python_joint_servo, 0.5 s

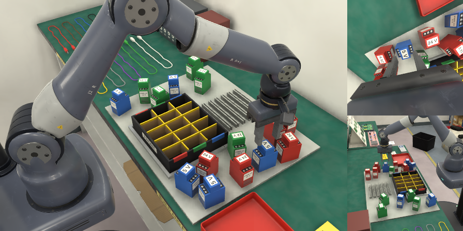R joints 19 49 68 1 63 78, 570 -175 121, 0 1 -100, -99 12 1, 43. Torso joints 511. Base. Camera 81 -622 756, 34 68 -65, 86 -50 -7
arm.servo_j([0.334, 0.858, 1.193, 0.010, 1.097, 1.355])
arm.gripper.move(0.043)
torso.move(0.511)
base.move(0.000, 0.000, 0.000)

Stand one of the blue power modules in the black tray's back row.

arm.servo_j([0.333, 0.874, 1.211, 0.011, 1.055, 1.353])
